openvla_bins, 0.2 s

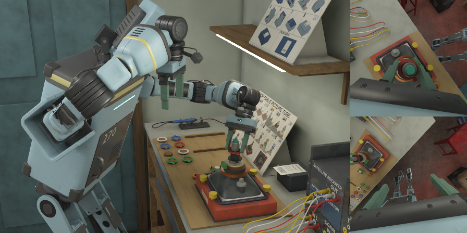R -7 -52 1312, 2 94 34, -34 33 -88, 110. L 229 121 1695, -26 96 -10, -84 -17 52, 51. Base. Camera 926, -2 -94 -34

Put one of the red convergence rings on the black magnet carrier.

128 128 128 128 128 128 255 128 138 132 128 128 128 95 128 128 128
